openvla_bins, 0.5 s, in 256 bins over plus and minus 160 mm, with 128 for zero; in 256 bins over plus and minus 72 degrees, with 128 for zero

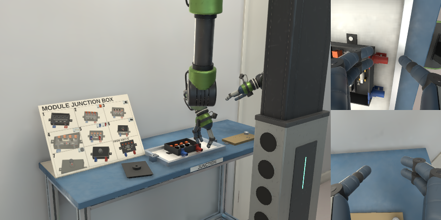R 369 -68 1847, -52 41 75, 78 -15 61, 50, tips 0 -34 145, 12 33 147, -12 33 147. L 181 152 1567, 5 90 44, 60 32 -73, 42, tips 0 30 145, 12 -29 146, -12 -29 147. Base. Camera 1434, 0 -97 -24

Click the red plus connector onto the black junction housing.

128 128 128 128 128 128 101 128 128 128 128 128 128 128 128 128 128 136 131 128 128 128 86 128 128 128 128 128 128 128 128 128 128 128 128
